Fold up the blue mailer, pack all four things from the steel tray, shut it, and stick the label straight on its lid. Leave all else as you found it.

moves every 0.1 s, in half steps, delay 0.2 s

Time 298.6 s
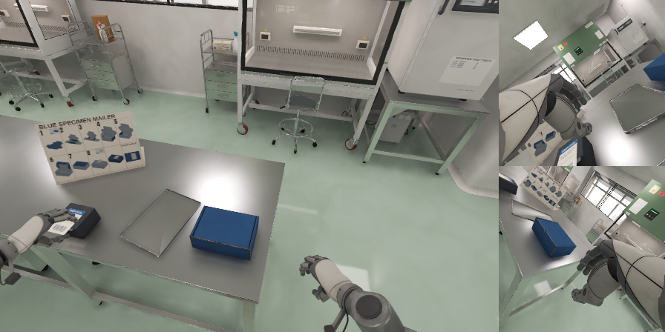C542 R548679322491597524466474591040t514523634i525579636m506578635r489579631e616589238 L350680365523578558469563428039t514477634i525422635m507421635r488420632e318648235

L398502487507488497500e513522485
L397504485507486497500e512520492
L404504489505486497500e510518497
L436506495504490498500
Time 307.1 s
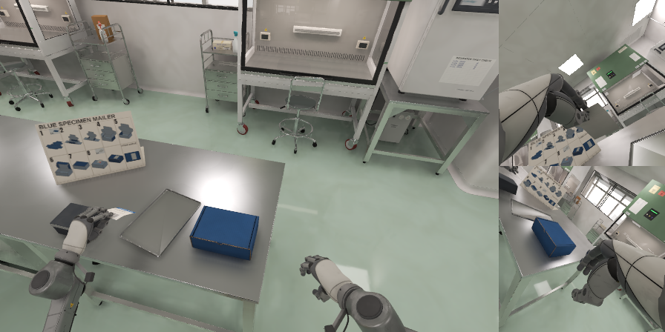C542 R549679322491597524466474591040t514523634i525579636m506578635r489579631e616589238 L383679377520541589491591460000t517456634i525444635m506442635r489444630e383702242

L603496497498502501500t498489496e534506501
L601496498t498489496e527504505
L601496498t498489496
L600498496497500499500t498489496
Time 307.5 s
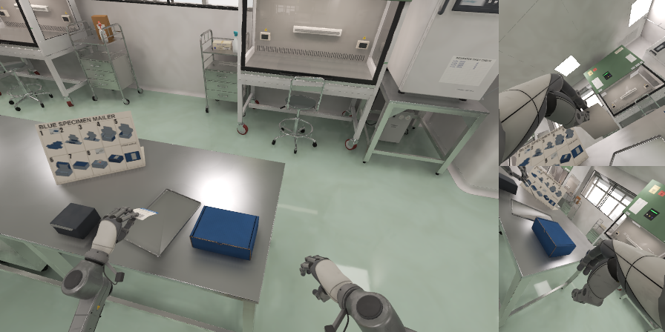C542 R549679322491597524466474591040t514523634i525579636m506578635r489579631e616589238 L406678377520543588490590459000t517456634i525445635m506442635r489443630e390704241

L600496496t498489496e479498526
L598496497498502501500t498489496e466494541
L599496499498502501500t497489496i498509497e475492550
L598498497t497489496m500503499e492494553
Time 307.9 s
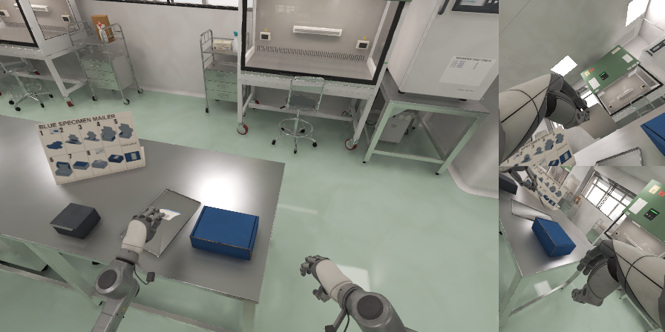C542 R549679322491597524466474591040t514523634i525579636m506578635r489579631e616589238 L429678376520544588490590457000t517456634i525445635m506442635r489443630e392704244

L600498496t497489495e517498549
L601498498498500501500t497488495i498508496e522496558
L601496498496500500500t497488495e521492567
L597496498t497488496e524490568
